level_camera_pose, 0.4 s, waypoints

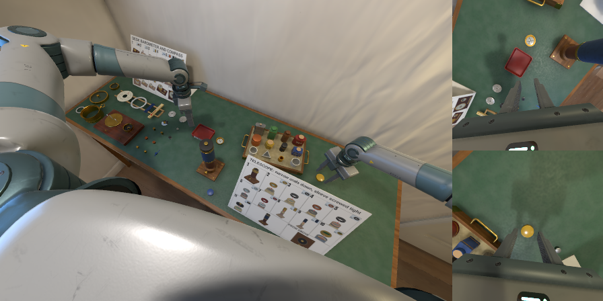R 470 772 300, 0 100 0, 33 0 -95, 54. L -169 635 525, 0 100 0, 18 0 -98, 35. Base. Camera 813, 0 87 49, 100 0 0
R617693325500600500533500405054 L458659381500600500518500402035 B500500500

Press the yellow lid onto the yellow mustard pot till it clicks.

R617700325
